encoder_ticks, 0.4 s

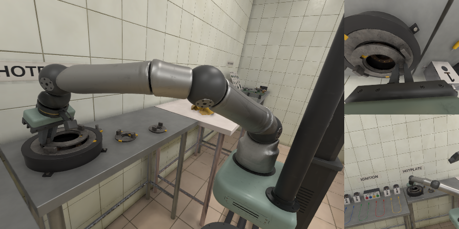R joints -72 62 -57 56 38 56 21, 582 534 940, 46 9 -88, -19 98 0, 11. Torso joints 447. Base. Camera 19 676 1213, 53 -78 -33, -81 -58 10
1224,2751,1399,2681,2486,2686,2286,11,447,0,0,2048

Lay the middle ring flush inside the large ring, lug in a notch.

1218,2758,1400,2694,2484,2671,2291,0,447,0,0,2048
